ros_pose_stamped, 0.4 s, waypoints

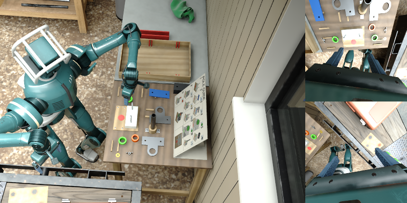R 342 -338 411, 0 0 -100, 0 -100 0, 110. L 386 202 274, -5 -3 -100, 21 -98 2, 74. Base. Camera 1015 -642 1871, -27 47 -84, 84 54 4
right_pose: {position: {x: 0.3417, y: -0.3377, z: 0.4113}, orientation: {x: -1.000, y: 0.000, z: 0.000, w: 0.001}}
right_gripper: {position: 0.1100}
left_pose: {position: {x: 0.3859, y: 0.2022, z: 0.2738}, orientation: {x: 0.994, y: 0.108, z: -0.027, w: 0.013}}
left_gripper: {position: 0.0740}
base: {forward: 0.0000, left: 0.0000, turn_left: 0.000}

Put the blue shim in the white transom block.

right_pose: {position: {x: 0.3417, y: -0.3377, z: 0.4109}, orientation: {x: -1.000, y: 0.000, z: 0.000, w: 0.000}}
left_pose: {position: {x: 0.4082, y: 0.3217, z: 0.1944}, orientation: {x: 0.983, y: 0.175, z: -0.045, w: 0.018}}
base: {forward: -0.0001, left: 0.0000, turn_left: 0.000}
